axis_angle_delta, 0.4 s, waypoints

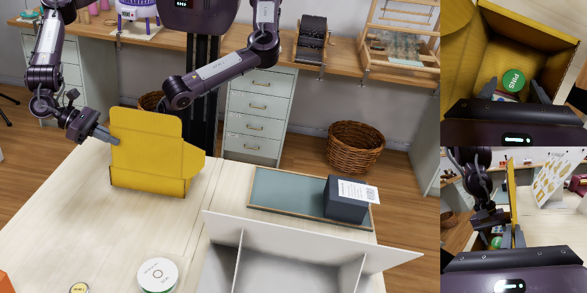R 601 -117 178, -3 93 -37, 100 3 0, 5. L 517 -42 35, 6 -25 -97, -97 -25 0, 70. Base. Camera 1446 263 804, -81 -8 -57, -15 99 8

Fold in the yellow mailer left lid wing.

right position: 0.0 0.0 -0.5; rotation: 0.91 -0.25 -0.33 0.1; gripper: 0.0
left position: 0.3 2.2 9.0; rotation: 0.07 -0.77 -0.64 3.1
base: 0.0 0.0 0.0
